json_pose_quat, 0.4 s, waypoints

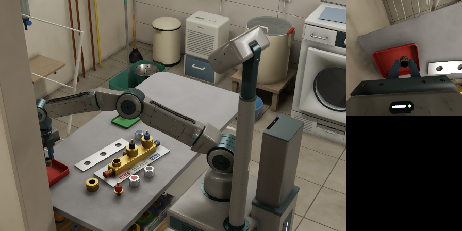R 703 264 73, -1 0 -100, -17 -98 0, 26. Base. Camera -637 1404 1387, 46 -70 -55, -84 -55 0
{"arm": {"position": [0.703, 0.264, 0.073], "rotation": [0.001, -0.996, 0.087, 0.005], "gripper": 0.026}, "base": [0.000, 0.000, 0.000]}

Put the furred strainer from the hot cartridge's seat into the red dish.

{"arm": {"position": [0.703, 0.264, 0.067], "rotation": [-0.001, -0.996, 0.086, 0.004], "gripper": 0.022}, "base": [0.000, 0.000, -0.001]}
